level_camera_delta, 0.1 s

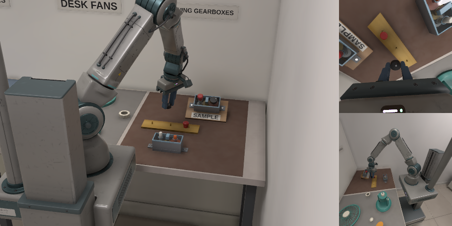R -2 758 1461, -12 98 13, -70 1 -71, 29. Base. Camera 856, 0 48 88, 100 0 0

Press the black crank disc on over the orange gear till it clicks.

R509497443500466500471 B500500500
